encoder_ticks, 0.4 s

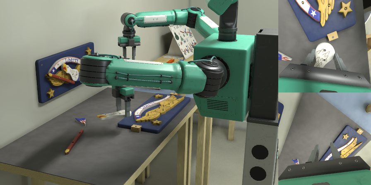R joints 115 46 -108 93 -73 90 92, 619 -282 231, -1 0 -100, -75 -67 0, 36. L joints 101 39 -105 122 93 -78 -41, 463 130 95, -1 0 -100, -84 54 1, 59. Torso joints 610. Base. Camera -252 1619 715, 38 -88 -31, -92 -39 0
3354,2575,823,3106,1217,3071,3097,36,3200,2489,849,3438,3109,1156,1585,59,610,0,0,2048

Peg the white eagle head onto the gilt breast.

3355,2576,823,3106,1218,3072,3097,36,3193,2289,887,3393,3129,1160,1767,49,609,0,0,2048
